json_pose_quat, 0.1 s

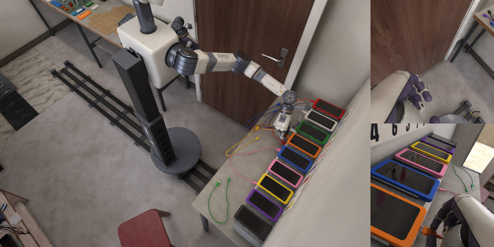R 313 -707 920, 2 -34 -94, -99 -11 2, 2, tips 17 34 106, 18 57 108, 7 45 64, -10 42 58, -21 41 52. L 365 64 1026, -51 -44 -74, -86 21 46, 14, tips 17 -26 106, 17 -67 108, 7 -43 74, -10 -40 66, -21 -39 60. Base. Camera -451 -867 2104, 31 45 -84, 72 -69 -10
{"right": {"position": [0.313, -0.707, 0.920], "rotation": [0.124, 0.734, -0.656, 0.121], "gripper": 0.002, "thumb": [0.017, 0.034, 0.106], "index": [0.018, 0.057, 0.108], "middle": [0.007, 0.045, 0.064], "ring": [-0.010, 0.042, 0.058], "little": [-0.021, 0.041, 0.052]}, "left": {"position": [0.365, 0.064, 1.026], "rotation": [0.359, 0.629, -0.689, -0.009], "gripper": 0.014, "thumb": [0.017, -0.026, 0.106], "index": [0.017, -0.067, 0.108], "middle": [0.007, -0.043, 0.074], "ring": [-0.010, -0.040, 0.066], "little": [-0.021, -0.039, 0.060]}, "base": [0.000, 0.000, 0.000]}

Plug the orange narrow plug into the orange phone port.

{"right": {"position": [0.313, -0.708, 0.920], "gripper": 0.000, "thumb": [0.018, 0.039, 0.103], "index": [0.020, 0.049, 0.103], "ring": [-0.010, 0.042, 0.057], "little": [-0.021, 0.042, 0.052]}, "left": {"position": [0.365, 0.063, 1.026], "gripper": 0.015, "thumb": [0.017, -0.026, 0.107], "middle": [0.007, -0.043, 0.075], "little": [-0.021, -0.039, 0.059]}}
